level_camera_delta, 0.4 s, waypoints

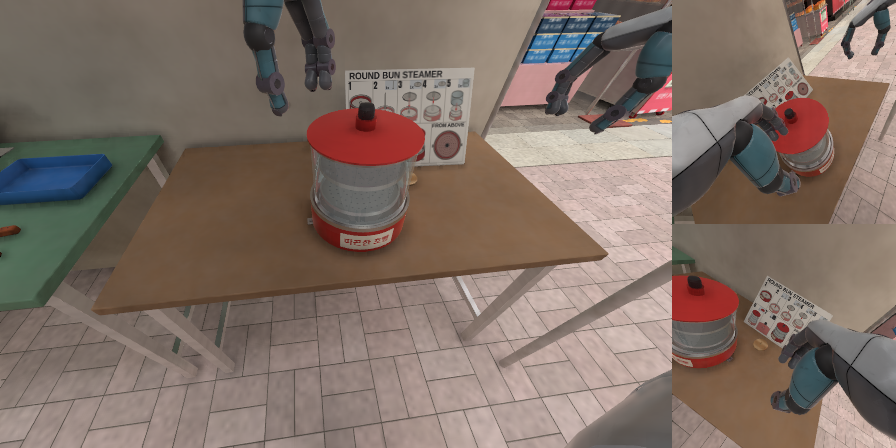R 421 174 431, -17 98 -5, -30 0 95, 54, tips 21 21 153, 34 95 155, 9 96 154. L -48 110 357, 14 99 -7, -44 0 -90, 75, tips 21 -10 153, 34 -105 154, 9 -105 154. Base. Camera 492, 0 73 69, 100 0 0

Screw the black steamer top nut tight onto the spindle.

done
